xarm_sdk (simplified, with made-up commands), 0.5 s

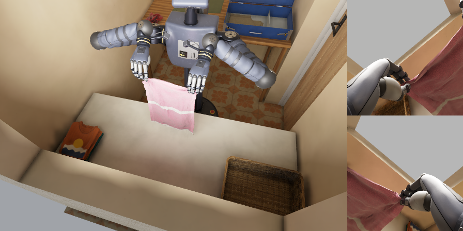R 494 -111 446, 42 6 -91, 90 13 42, 0, tips 13 45 125, 24 56 127, 4 47 125, -13 47 122, -28 49 109. L 493 108 417, 42 -6 -91, -90 12 -42, 2, tips 15 -43 122, 21 -60 125, 3 -60 126, -13 -54 122, -28 -56 109. Base. Camera 1093 234 1110, -53 -20 -82, -27 96 -6
right.set_servo_cartesian([494.3, -111.0, 446.5, 155.1, 0.0, 98.1])
right.set_gripper_position(0)
right.move_thumb(13.4, 44.8, 124.9)
right.move_index(23.7, 56.0, 127.3)
right.move_middle(4.3, 46.8, 124.9)
right.move_ring(-12.6, 47.2, 121.6)
right.move_little(-27.9, 49.1, 109.2)
left.set_servo_cartesian([492.5, 108.4, 417.0, -155.0, 0.0, -97.6])
left.set_gripper_position(21)
left.move_thumb(15.1, -42.6, 122.2)
left.move_index(21.0, -60.1, 125.0)
left.move_middle(3.5, -59.7, 125.8)
left.move_ring(-12.7, -53.7, 121.8)
left.move_little(-27.9, -55.9, 109.5)
base.move(0.0, 0.0, 0.0)

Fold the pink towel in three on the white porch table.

right.set_servo_cartesian([496.0, -112.1, 426.7, 155.1, 0.0, 98.1])
right.move_thumb(19.4, 81.3, 106.3)
right.move_index(18.5, 30.2, 115.8)
right.move_middle(5.0, 37.4, 119.6)
left.set_servo_cartesian([495.4, 108.8, 397.4, -154.9, 0.0, -98.1])
left.set_gripper_position(0)
left.move_thumb(16.7, -52.3, 118.5)
left.move_index(20.4, -50.9, 121.9)
left.move_middle(4.1, -55.1, 123.2)
left.move_ring(-12.7, -53.6, 121.8)
left.move_little(-27.9, -55.8, 109.5)
